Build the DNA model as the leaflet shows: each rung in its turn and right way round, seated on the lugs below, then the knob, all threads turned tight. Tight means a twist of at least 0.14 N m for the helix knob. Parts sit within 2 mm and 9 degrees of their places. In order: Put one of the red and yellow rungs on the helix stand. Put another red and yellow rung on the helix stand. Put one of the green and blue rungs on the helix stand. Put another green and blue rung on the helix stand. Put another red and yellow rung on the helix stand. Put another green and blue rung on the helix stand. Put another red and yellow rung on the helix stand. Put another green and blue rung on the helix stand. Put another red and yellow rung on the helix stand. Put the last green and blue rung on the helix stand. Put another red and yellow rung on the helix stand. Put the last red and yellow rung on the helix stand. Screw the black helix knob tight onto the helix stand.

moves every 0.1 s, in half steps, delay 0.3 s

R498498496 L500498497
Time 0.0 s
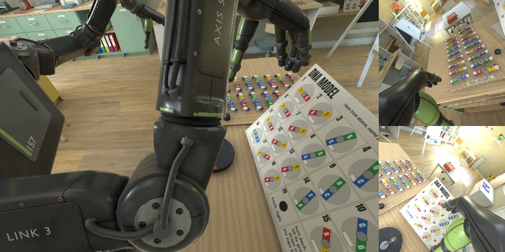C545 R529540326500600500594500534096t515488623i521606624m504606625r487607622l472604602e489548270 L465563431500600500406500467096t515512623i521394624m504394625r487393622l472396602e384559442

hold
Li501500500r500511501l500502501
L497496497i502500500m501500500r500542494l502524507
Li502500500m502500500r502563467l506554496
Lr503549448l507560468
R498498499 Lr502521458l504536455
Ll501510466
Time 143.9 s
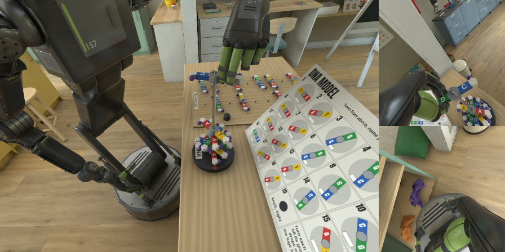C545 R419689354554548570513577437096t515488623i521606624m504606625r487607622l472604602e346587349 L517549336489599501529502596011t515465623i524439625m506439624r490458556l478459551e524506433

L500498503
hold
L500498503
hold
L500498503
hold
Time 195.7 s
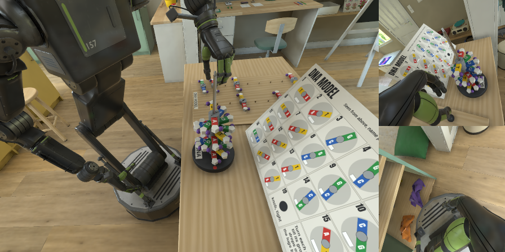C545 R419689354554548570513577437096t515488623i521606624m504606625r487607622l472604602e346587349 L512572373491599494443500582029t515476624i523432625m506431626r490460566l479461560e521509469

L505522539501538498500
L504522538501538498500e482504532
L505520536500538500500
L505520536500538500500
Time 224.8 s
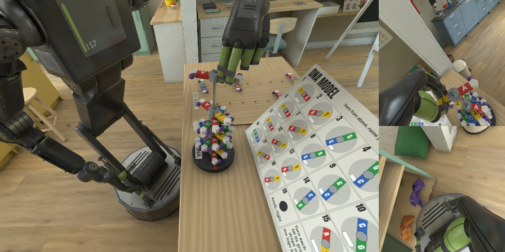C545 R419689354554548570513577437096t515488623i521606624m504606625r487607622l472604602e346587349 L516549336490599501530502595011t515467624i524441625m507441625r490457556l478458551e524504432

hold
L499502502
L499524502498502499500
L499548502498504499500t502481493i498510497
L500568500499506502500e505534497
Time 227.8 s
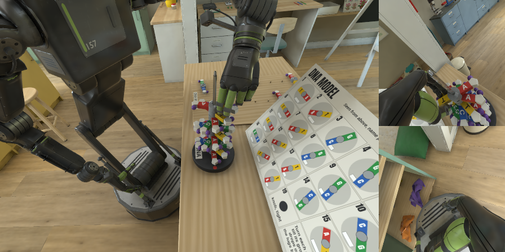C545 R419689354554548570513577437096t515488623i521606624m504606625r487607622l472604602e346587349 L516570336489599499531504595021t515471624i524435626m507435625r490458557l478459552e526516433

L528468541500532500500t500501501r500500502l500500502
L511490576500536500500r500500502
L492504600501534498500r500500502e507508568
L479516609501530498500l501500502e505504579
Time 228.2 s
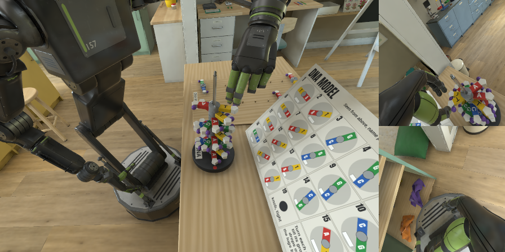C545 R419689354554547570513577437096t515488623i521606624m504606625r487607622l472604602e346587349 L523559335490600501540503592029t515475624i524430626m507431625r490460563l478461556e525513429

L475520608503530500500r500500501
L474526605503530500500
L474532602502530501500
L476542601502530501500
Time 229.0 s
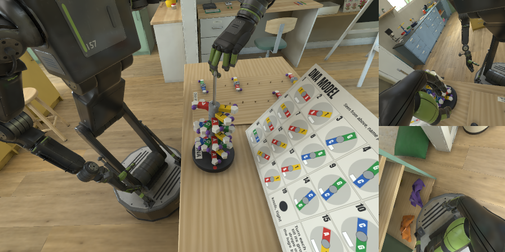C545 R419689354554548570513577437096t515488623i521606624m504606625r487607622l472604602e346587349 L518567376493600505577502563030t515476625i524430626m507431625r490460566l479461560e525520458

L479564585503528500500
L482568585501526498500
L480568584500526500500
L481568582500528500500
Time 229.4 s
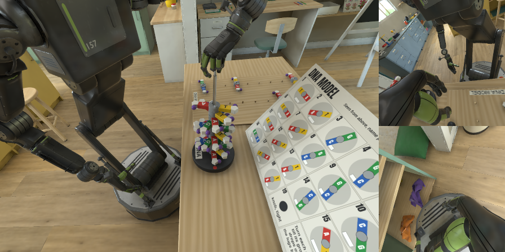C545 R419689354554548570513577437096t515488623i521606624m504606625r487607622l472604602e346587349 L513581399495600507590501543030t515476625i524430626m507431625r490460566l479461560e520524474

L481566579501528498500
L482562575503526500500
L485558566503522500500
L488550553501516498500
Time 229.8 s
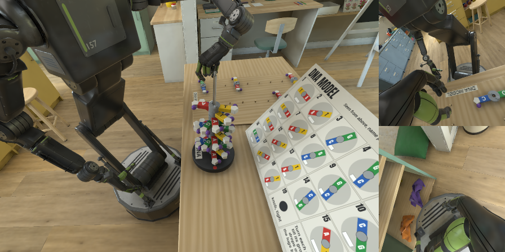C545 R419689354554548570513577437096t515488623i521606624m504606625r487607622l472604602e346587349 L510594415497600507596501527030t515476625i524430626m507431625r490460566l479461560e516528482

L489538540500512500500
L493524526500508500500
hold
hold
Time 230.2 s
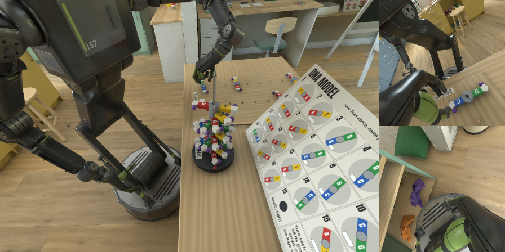C545 R419689354554548570513577437096t515488623i521606624m504606625r487607622l472604602e346587349 L507607429499600509599500511030t515476625i524430626m507431625r490460566l479461560e512531488

L500498497
hold
hold
hold
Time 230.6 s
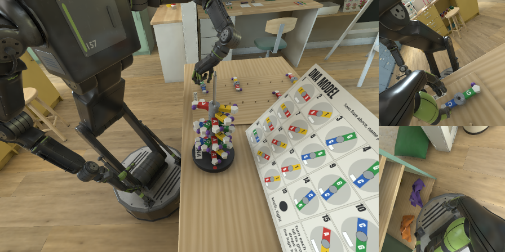C545 R419689354554548570513577437096t515488623i521606624m504606625r487607622l472604602e346587349 L506610433499600508600500507030t515476625i524430626m507431625r490460566l479461560e510531490

L500498494
hold
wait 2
L500516500
L500534500500498500500e506506490
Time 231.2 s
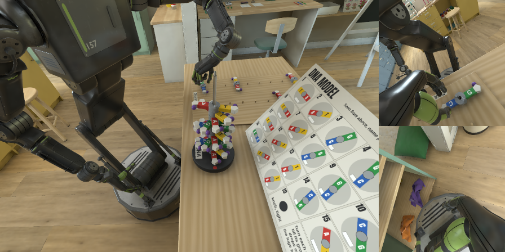C545 R419689354554548570513577437096t515488623i521606624m504606625r487607622l472604602e346587349 L506610432499600509600500507030t515476625i524430626m507431625r490460566l479461560e511532489

L500536500
L501528498
L498524499
L498520499501500498500
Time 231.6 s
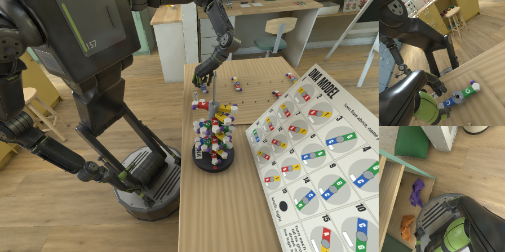C545 R419689355554548570513577437096t515488623i521606624m504606625r487607622l472604602e346587349 L506615433499600509600500508030t515476625i524430626m507431625r490460566l479461560e511532488

L498512499
hold
hold
Lt500488500i500513500m500511501
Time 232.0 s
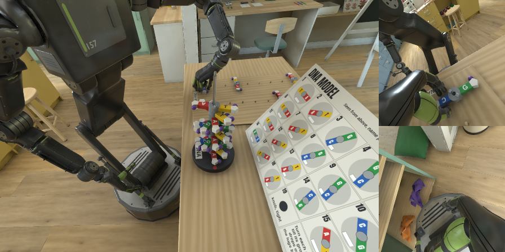C545 R419689354554548570513577437096t515488623i521606624m504606625r487607622l472604602e346587349 L506620433499600509600500508030t515476625i524430626m507431625r490460566l479461560e512534487

hold
Lt500495499i500503499m499502500
Lt501489497i499504498m499504498r500500498l500500499
Lt502481493i498508496m499507496r500500497l500500497
Lt502479492i498511496m500510496r500500497l501500497
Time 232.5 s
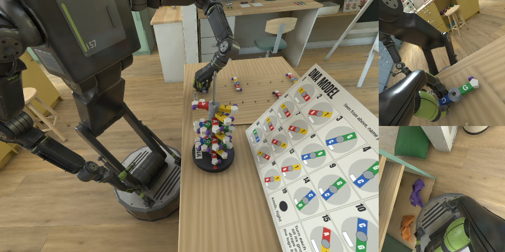C545 R419689354554548570513577437096t515488623i521606624m504606625r487607622l472604602e346587349 L506620432499600509600500508013t515468625i524440626m507439626r490460566l479461560e512535486

L501492498i498511496r500500497
L501476498r500500497l501499498
L500454494m499510496l500500498
L499434489500496500500r500500497l500500498
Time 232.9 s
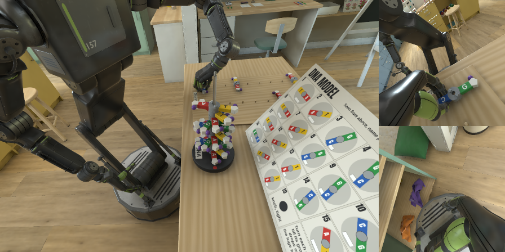C545 R419689354554548570513577437096t515488623i521606624m504606625r487607622l472604602e346587349 L506620433499600509600500508011t515465624i524439625m506439625r490460563l479461557e512535486

L502426480500488500500l500500498
L504434469500476500500r500499497l500499498
L506444457500466500500
L507448453500464500500r500499498l500499498
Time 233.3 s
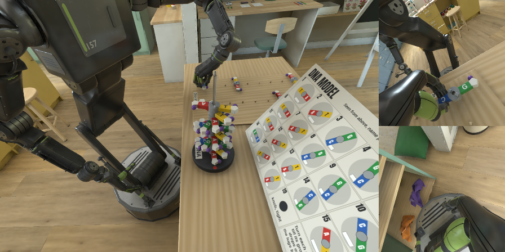C545 R419689354554548570513577437096t515488623i521606624m504606625r487607622l472604602e346587349 L507609431499600509599500510010t515465624i523439625m506439625r490460560l479460554e511531489

L507450450499464502500e505486494
L508450448499464502500e507484492
L506450447500464500500t501481493r500499499l500499499e507486492
L505450449500464500500e505488494
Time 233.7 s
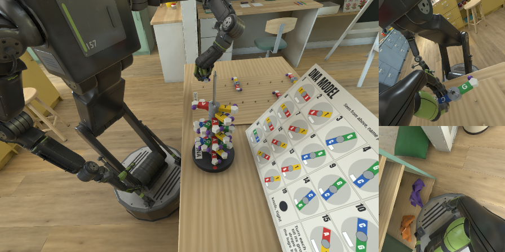C545 R419689354554548570513577437096t515488623i521606624m504606625r487607622l472604602e346587349 L508597422497600509594500534010t515465624i523439625m506439625r490459557l478459552e511528490

L507450450500464500500e505490494
L508450451500462500500e505486494
L507448450499462502500
L505448449497464500500
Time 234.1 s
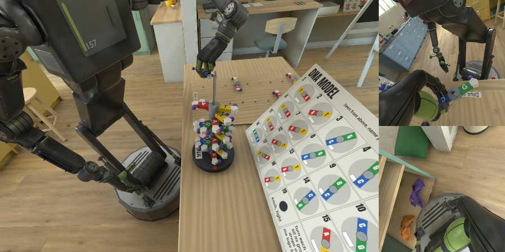C545 R419689354554548570513577437096t515488623i521606624m504606625r487607622l472604602e346586349 L509588413495600508584500555010t515465624i523439625m506439625r490458556l478458551e512526488

L506446447498464499500
L508442443500464500500
L508436436500464500500
L508430430500464500500
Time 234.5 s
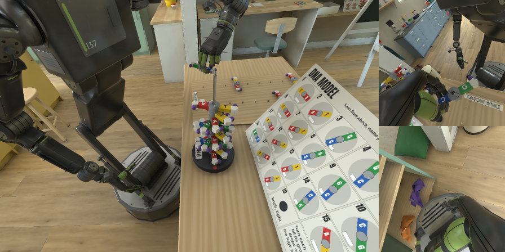C545 R419689354554548570513577437096t515488623i521606624m504606625r487607622l472604602e346587349 L510577402493600506566500576010t515465624i523439625m506439625r490458556l478458551e513523487

L509426426500464500500e523466456
Re502500507 L509424426500464500500e520458453
L511426424497462500500e518456449
L508430424497462500500e515454447
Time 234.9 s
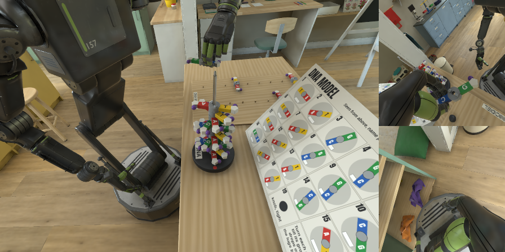C545 R419689354554548570513577437096t515488623i521606624m504606625r487607622l472604602e346587349 L512564389492600504543500590010t515465624i523439625m506439625r490458556l478458551e517518481

L509438423500464500500
L510448419500464500500
L510460416500464500500
L508474414498466499500
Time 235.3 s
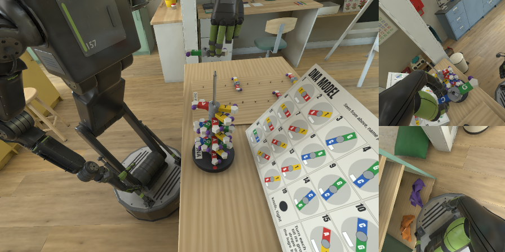C545 R419689355554548570513577437096t515488623i521606624m504606625r487607622l472604602e346587350 L514549372491600501517500599010t515465624i523439625m506439625r490458556l478458551e521509469

L510486416498466499500
L511496417498468499500e498470424
L509502426498472499500e494472431
L506504441498478499500
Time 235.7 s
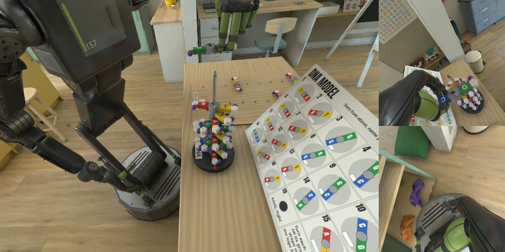C545 R419689354554548570513577437096t515488623i521606624m504606625r487607622l472604602e346587350 L516540354491600500491499600010t515465624i523439625m506439625r490458556l478458551e523500454

L505504464500486500500
L502502486
hold
L500498503498500499500
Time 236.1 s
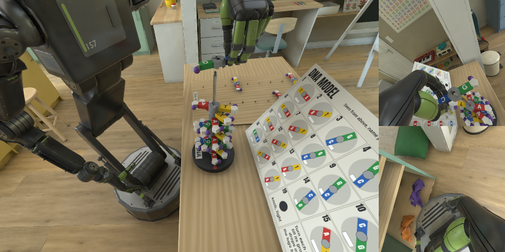C545 R419689354554547570513577437096t515488623i521606624m504606625r487607622l472604602e346587350 L518540337492600498469500595010t515465624i523439625m506439625r490458556l478458551e522495437

hold
hold
hold
hold
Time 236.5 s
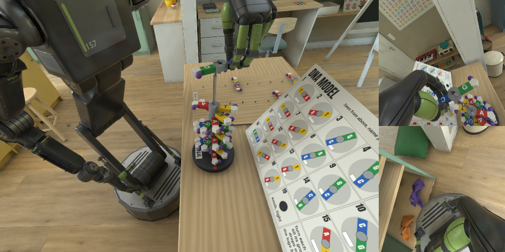C545 R419689354554548570513577437096t515488623i521606624m504606625r487607622l472604602e346587350 L519541336492600498468500595010t515465624i523439625m506439625r490458556l478458551e522495437

L499498504
hold
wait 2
L497498503
L498500506499500502500
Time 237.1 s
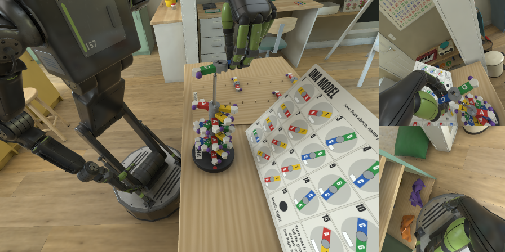C545 R419689354554548570513577437096t515488623i521606624m504606625r487607622l472604602e346587350 L519541336492600497468500595010t515465624i523439625m506439625r490458556l478458551e522495437

L496500507
L495502509499498502500
L495502509
L495502509497500500500
L495502509497500500500
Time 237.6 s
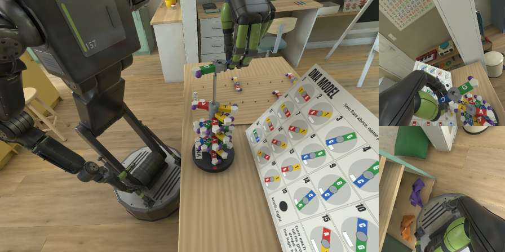C545 R419689354554548570513577437096t515488623i521606624m504606625r487607622l472604602e346587350 L518541337491600497468500595010t515465624i523439625m506439625r490458556l478458551e522495438

L495502509
L495502509499500502500
L496504507
L498506509
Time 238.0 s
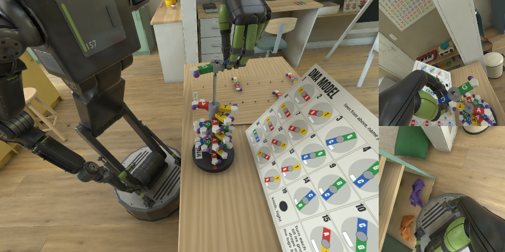C545 R419689354554548570513577437096t515488623i521606624m504606625r487607622l472604602e346587350 L517542339491599495467502594010t515465624i523439625m506439625r490458556l478458551e522496440

L498508506
L497510503
L499510502
L500508500
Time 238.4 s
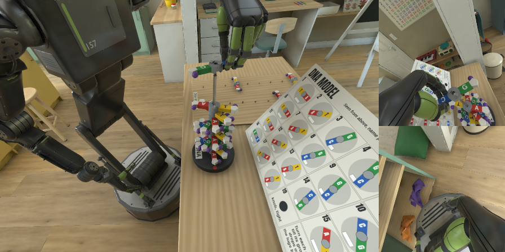C545 R419689354554548570513577437096t515488623i521606624m504606625r487607622l472604602e346587350 L517543340490599495467502594010t515465624i523439625m506439625r490458556l478458551e523496442

L502506501
L502504501
L500504503
L500502503
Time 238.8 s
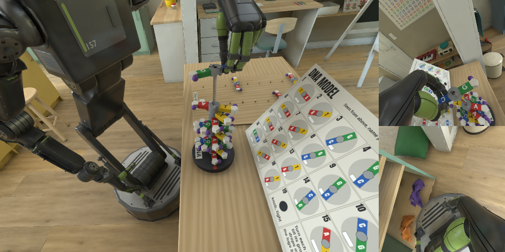C545 R419689354554548570513577437096t515488623i521606624m504606625r487607622l472604602e346587350 L517545341490599495467502594010t515465624i523439625m506439625r490458556l478458551e523498442

L499502502
L498502499
L497502497
L497502497
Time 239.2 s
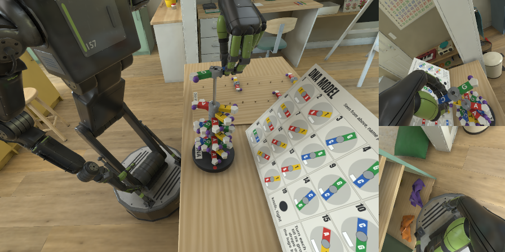C545 R419689354554548570513577437096t515488623i521606624m504606625r487607622l472604602e346587350 L517546341490599495467502594010t515465624i523439625m506439625r490458556l478458551e523498443

L498502499t501481493i499510497m499511495r499499500
L501500498
L500500503
L498502509
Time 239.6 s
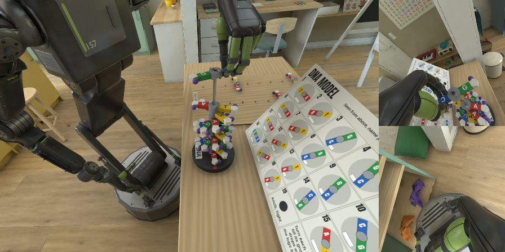C545 R419689354554548570513577437096t515488623i521606624m504606625r487607622l472604602e346587350 L517547340490599495467502594010t514465624i523440625m506439625r490458556l478458551e523498442

L496502510
L498502506
L500502500
L503502497
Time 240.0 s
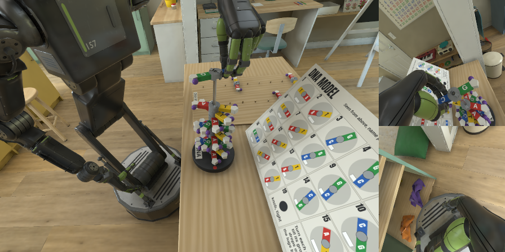C545 R419689354554547570513577437096t515488623i521606624m504606625r487607622l472604602e346587350 L516548341490599495467502594010t514465624i524440625m506439625r490457556l478458551e523499442

L501502496
hold
L500502503
L499502504
